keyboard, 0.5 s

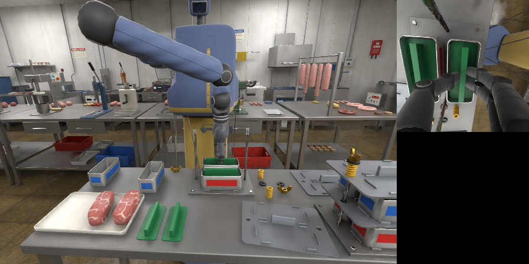R 88 391 804, 1 100 7, 5 -7 100, 8, tips 0 -16 176, 15 15 177, -15 15 177. Base. Camera 485, -1 31 95, 100 2 0

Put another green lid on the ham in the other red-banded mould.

> r21 z10 thumb 0 -7 1 index 0 7 1 middle 0 7 1
